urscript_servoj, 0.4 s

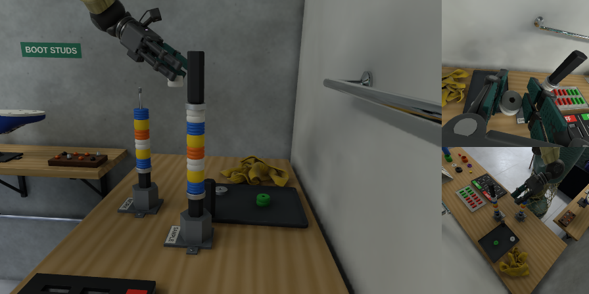R joints 157 28 21 124 78 78 129, 690 -371 378, 44 -71 -54, -85 -52 0, 36. Torso joints 585. Base. Camera 302 -1048 404, 59 76 -28, 79 -61 2
servoj([2.7331, 0.4859, 0.3740, 2.1632, 1.3633, 1.3540, 2.2475])
rq_move(172)
set_torso([0.585])
set_base([0.000, 0.000, 0.0000])

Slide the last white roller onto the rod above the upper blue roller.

servoj([2.7937, 0.4630, 0.4182, 2.2656, 1.4375, 1.4011, 2.3020])
rq_move(195)
set_base([0.000, 0.000, 0.0002])
